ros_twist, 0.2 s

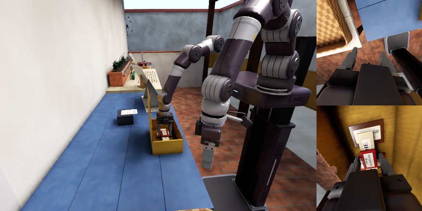R 495 -22 823, 0 0 -100, 100 2 0, 56. L 414 401 998, 0 -1 -100, -45 -89 1, 69. Base. Camera 608 787 1344, -9 -92 -39, -99 10 -1

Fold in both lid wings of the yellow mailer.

right_twist: {linear: {x: -0.002, y: -0.003, z: 0.085}, angular: {x: 0.00, y: 0.00, z: 0.00}}
right_gripper: {position: 0.056}
left_twist: {linear: {x: 0.053, y: -0.072, z: 0.014}, angular: {x: 0.00, y: -0.04, z: -0.39}}
left_gripper: {position: 0.056}
cmd_vel: {linear: {x: 0.000, y: 0.000}, angular: {z: 0.00}}
